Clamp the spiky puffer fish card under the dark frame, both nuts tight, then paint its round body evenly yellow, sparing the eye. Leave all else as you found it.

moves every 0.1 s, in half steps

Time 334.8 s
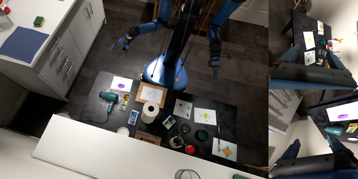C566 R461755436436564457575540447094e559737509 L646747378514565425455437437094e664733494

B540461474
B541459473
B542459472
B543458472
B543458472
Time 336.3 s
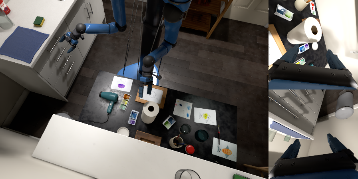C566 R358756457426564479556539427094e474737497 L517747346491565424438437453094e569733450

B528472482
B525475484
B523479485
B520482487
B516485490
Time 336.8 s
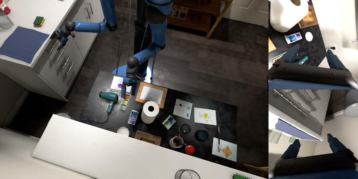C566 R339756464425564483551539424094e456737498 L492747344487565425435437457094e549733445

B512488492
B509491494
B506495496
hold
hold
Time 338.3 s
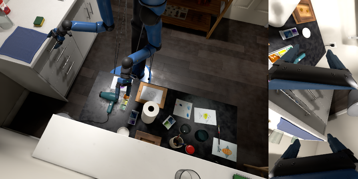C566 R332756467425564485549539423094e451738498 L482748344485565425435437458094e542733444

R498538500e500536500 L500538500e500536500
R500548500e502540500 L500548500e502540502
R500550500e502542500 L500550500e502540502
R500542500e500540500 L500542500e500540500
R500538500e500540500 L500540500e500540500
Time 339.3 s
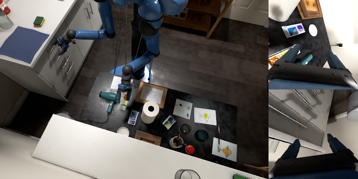C566 R332779467425564485549539423094e451760498 L482770344485565425434437459094e543755444

R500510500e498524500 Le498526496
hold
hold
hold
hold
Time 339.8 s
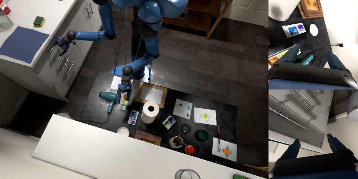C566 R332781467425564485549539423094e451763498 L482772344485565425434437459094e542758444

L516510464506488492500
L531522426512476484500
L537524410514472480500
L539524409514474476500
L539522413512474474500
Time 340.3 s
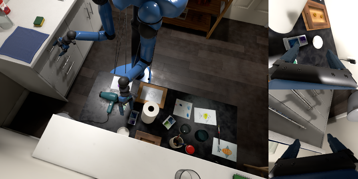C566 R332781467425564485549539423094e451763498 L489777326508572431436451441094e527763428

L541520415512474476500
L541520417514472478500
L543520419514472478500
L545520421514472478500
L551520423514472478500
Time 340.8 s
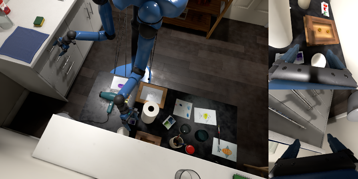C566 R332781467425564485549539423094e451763498 L502784301543574449447475419094e512760403

L559518425514474478500
L567516431514474478500
L577512447512474478500
L584512465512476478500
L576534481512480480500
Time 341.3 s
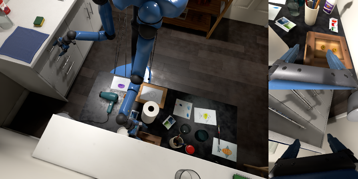C566 R332781467425564485549539423094e451763498 L520788287566569469463494407094e508752380

L560552493508484484500
L534540500504490490500
L510516500
hold
hold
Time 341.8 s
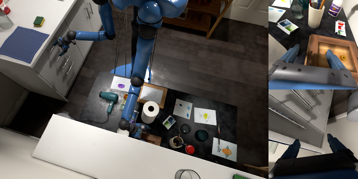C566 R332781467425564485549539423094e451763498 L528795286574564478471500404094e508748375

hold
hold
L512518494500500502468
L522534490
L518536492500498500500
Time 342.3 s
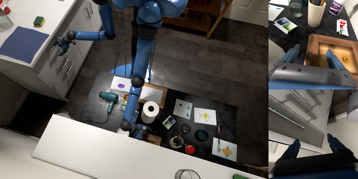C566 R332781467425564485549539423094e451763498 L531799285573565478471500404092e509748374

L506530496
L500516500
hold
hold
L500500500500500500460
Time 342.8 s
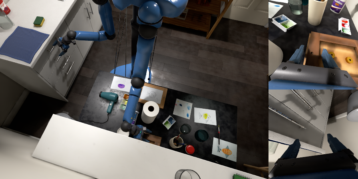C566 R332781467425564485549539423094e451763498 L531803284573564478472500404062e509747372

L500500500500500500460
L500500500500500500460
L500500500500500500460
L500498500500500500460
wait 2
L500488500
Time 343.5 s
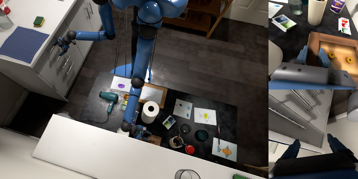C566 R332781467425564485549539423094e451763498 L531803284573564478472500404040e509747372

L496474502500502500500
L478456514498510500500
L458444529498520500500
L443454541500528500500
L435472545500534498500
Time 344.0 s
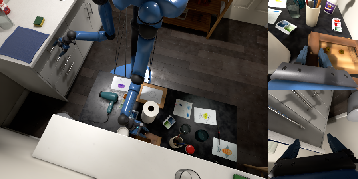C566 R332781467425564485549540423094e451763498 L525793288570565470461500408040e509753384

L433482545498536498500
L435486543498536500500
L439486543500536500500
L443484543500536500500
L443482545498536502500
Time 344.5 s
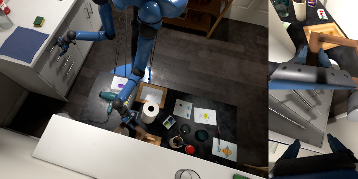C566 R332781467425564485549540423094e451763498 L507789301556564448432500427040e512760403

L445480545498536502500
L445480547500536500500
L447480549500534500500
L447480549500536500500
L447478551500536500500
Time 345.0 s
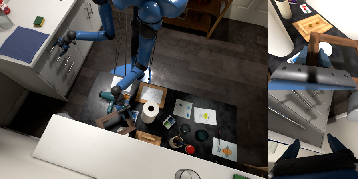C566 R332781467425564485549539423094e451763498 L490783315532564431409500458040e519763418

L449480555500536500500
L449480557500536502500
L449482559500536502500
L451484559498536502500
L449488561500536502500
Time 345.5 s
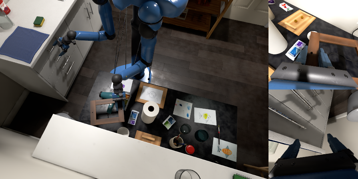C566 R332781467425564485549539423094e451763498 L477778330509565424401500488040e529763428

L449490563500536502500
L449492565500536502500
L451494569500536502500
L451496571500536502500
L451498573502536500500
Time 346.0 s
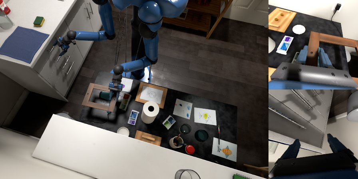C566 R332781467425564485549539423094e451763498 L464775348482564425403500523040e540761433

L451500575500536500500
L453502577500536500500
L455502579500538500500
L457504579502538500500
L459506581502536502500
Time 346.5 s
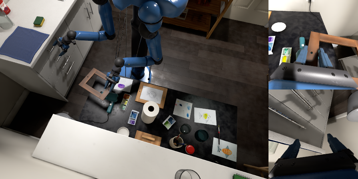C566 R332781467425564485549539423094e451763498 L450775371456564437419501558040e549759431

L461508583502536502500
L463510584502536502500
L467510586502538502500
L469512588502538502500
L471516588502536500500
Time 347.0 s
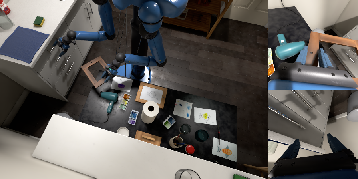C566 R332781467425564485549539423094e451763498 L441777394437564456443501583040e556757424

L475518586502536500500
L479522586502538502500
L485528584502538500500
L491534580502536500500
L501540574502536500500
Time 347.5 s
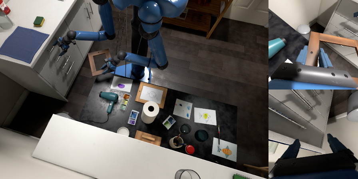C566 R332781467425564485549539423094e451763498 L436783415427564478472501596040e558756417

L507544566502534500500
L505530540502520500500
L502514516502508500500
hold
hold
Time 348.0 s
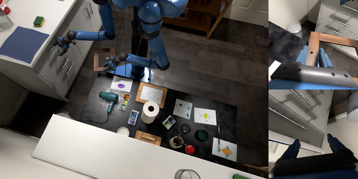C566 R332781467425564485549539423094e451763498 L437790427424564494492500600040e560754415

hold
B499502504
B496507515
B492515531
B489522546
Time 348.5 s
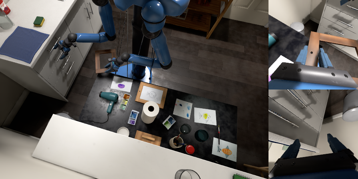C566 R335782459426564481553539425094e453763495 L442790423425565490487501599040e566755417

R508494498 B485527557
B483531564
B482532568
B483531566
B484528561
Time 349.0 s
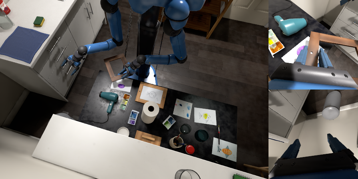C566 R366781413433564462571540441094e468763480 L478790407429564470462500592040e596754431

B487523551
B490517539
B494510523
B499504510
B504501511
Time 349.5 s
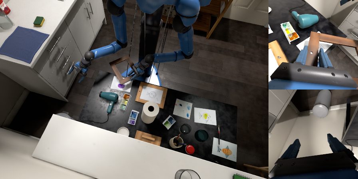C566 R381781398437564455576540449094e476763475 L493790403433564463452500588040e610754442

L496500498502500500500 B509502525
B513505541
B517508553
L504500498 B519510562
B521510568
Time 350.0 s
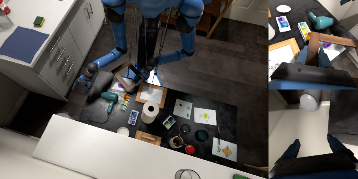C566 R394781367445564446584539462094e477763458 L504790390440565453439500579040e614755448

B521509570
B521508567
B518508560
B515507550
B511505538
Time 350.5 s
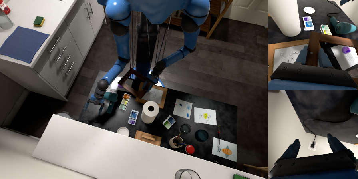C566 R426781325461564434591540485094e483763435 L527790375453565440421500561040e618755458

B507502523
hold
B500500501
B500500502
B502501504
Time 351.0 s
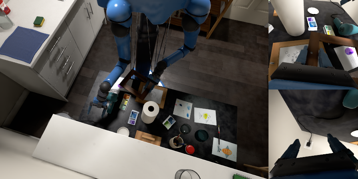C566 R430781321463564433591539487094e484763431 L530790374455564438419500558040e619755460

B503501506
B503501507
B503501508
B503501509
B503501511
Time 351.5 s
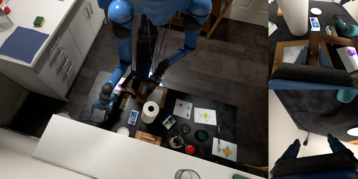C566 R435781316465564432591539490094e486763428 L533790372457565437417500556040e619755461

B503501512
B504502513
B505502514
B505502515
B505502516
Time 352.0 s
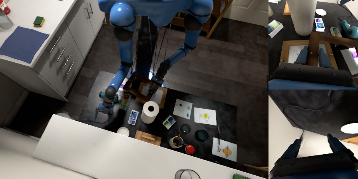C566 R444781309469564430592539495094e488763424 L538790370461565435414500551040e620755463

B505502516
B505502517
B505502517
B506502517
B506502517
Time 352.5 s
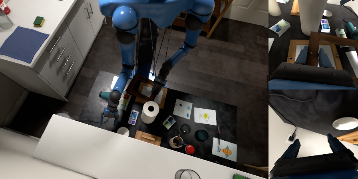C566 R455781300473564428592539501094e491763418 L545790368465564432411500546040e620755466

B505502518
B505502518
L500498502 B505502517
B505502516
B505502516
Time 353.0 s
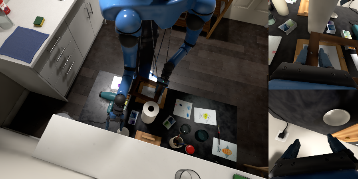C566 R466781293478564426592539507094e495763413 L552790366470564430408500540040e620755469

B505501515
B505501514
B504502513
B504502512
B504501511
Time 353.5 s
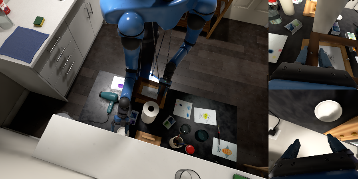C566 R476781287482564425591539512094e498763408 L557790365473564428406500535040e620755471

B503501510
B502501509
B502501508
B502501506
B502501505
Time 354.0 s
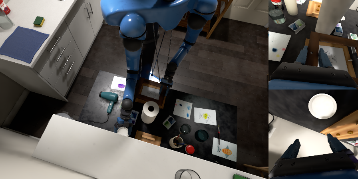C566 R481781285484564425591539514094e500763406 L560790364475564428405500532040e620755473

hold
hold
hold
hold
hold
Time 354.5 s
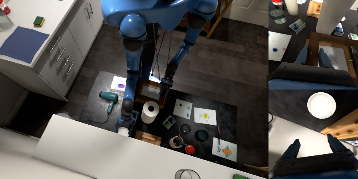C566 R482781284484564425591539515094e501763405 L561790364476564428405500532040e620755473

hold
hold
hold
hold
hold
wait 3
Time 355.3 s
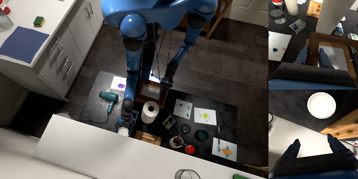C566 R482781284484564425591539515094e501763405 L561790364476564428405500532040e620755473

hold
hold
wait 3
R502500496502498500500 L502500500
R514506478514494498500 L506506498500498502500
R525510460526488498500 L512512498500496500500
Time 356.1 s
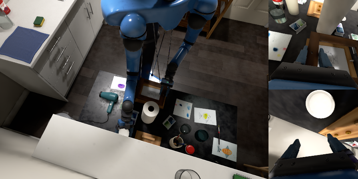C566 R484782281487569429590537520094e500763402 L562791364476564427405500531040e620754473

R529512452532484498500 L514514496500496500500
R529512452532482498500 L512514494500496502500
R531510454532482496500 L510514496500496502500
R529510456532482496500 L506514500
R527508456530482496500 L502512502
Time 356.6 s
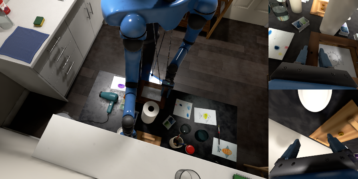C566 R491785269499586450586526543094e498760374 L565795363478564427404500528040e619754474

R527508458530482496500 L500512500
R529508460532482498500 L500508500
R533508460532482498500
R539510457532482498500
R547510459532484500500
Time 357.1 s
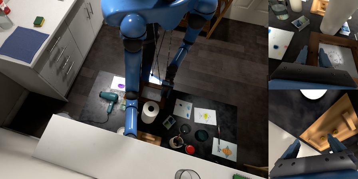C566 R501788256508598481577506564094e498748348 L565797363478564427404500528040e619754474

R566512463528484506500
R578518469524484510500
R570540481518486512500
R552558491510490512500
R526546500504494508500
